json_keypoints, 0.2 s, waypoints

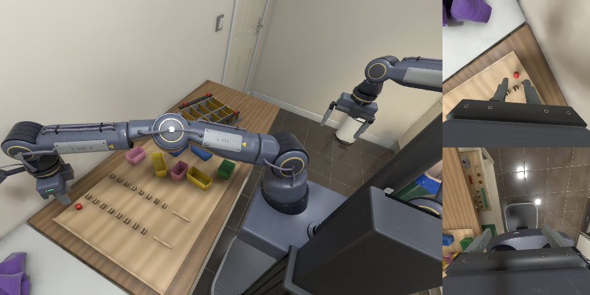R 303 52 284, 0 0 -100, 0 -100 0, 110. L -295 740 97, 0 0 -100, 61 79 0, 34. Base. Camera -434 251 695, 68 21 -70, 43 -89 15
{"right": {"points": [303.4, 52.4, 403.9, 303.3, 117.1, 283.7, 303.3, -12.9, 284.0]}, "left": {"points": [-295.6, 739.9, 217.1, -278.9, 761.6, 97.2, -311.7, 718.7, 97.0]}, "base": [0.0, 0.0, 0.000]}

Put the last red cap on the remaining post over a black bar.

{"right": {"points": [303.3, 52.4, 403.8, 303.3, 117.1, 283.7, 303.3, -12.9, 284.0]}, "left": {"points": [-291.6, 737.5, 194.1, -274.9, 759.2, 74.2, -307.7, 716.3, 74.1]}, "base": [0.2, 0.0, 0.000]}
